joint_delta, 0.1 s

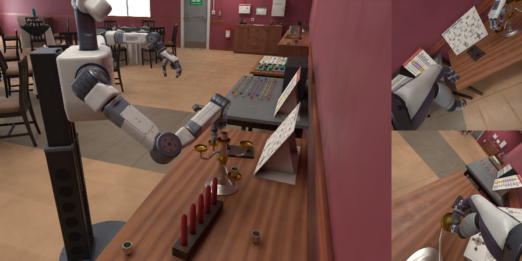R joints 47 22 -42 87 67 -79 -35, 572 -57 180, 0 -1 -100, 25 97 -1, 22, tips 13 27 124, 23 65 125, 6 64 125, -11 43 56, -22 42 51. L joints 39 104 -33 120 106 -54 -4, 429 400 373, 0 0 -100, -91 42 0, 55, tips 15 -12 125, 24 -82 125, 6 -82 126, -10 -40 66, -21 -39 59. Torso joints 720. Base. Camera 223 -1291 769, 19 90 -40, 98 -20 2

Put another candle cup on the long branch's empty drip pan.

R450509501604307531816485t502516496i499493498m501492497r500500500l500500500 L499498501499499498500501t500500500r500500500l500500499 B500500500
